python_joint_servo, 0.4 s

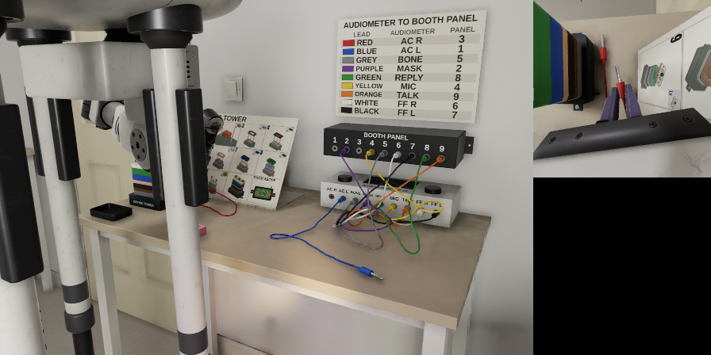R joints -75 98 103 93 -74 -90 -121, 697 369 62, -9 45 -89, 98 20 1, 12. Torso joints 664. Base. Camera -361 -603 438, 82 51 -26, 52 -85 -1
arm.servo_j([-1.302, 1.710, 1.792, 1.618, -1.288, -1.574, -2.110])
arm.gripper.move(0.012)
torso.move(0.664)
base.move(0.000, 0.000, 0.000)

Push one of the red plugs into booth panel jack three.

arm.servo_j([-1.220, 1.726, 1.762, 1.735, -1.328, -1.649, -2.251])
arm.gripper.move(0.000)
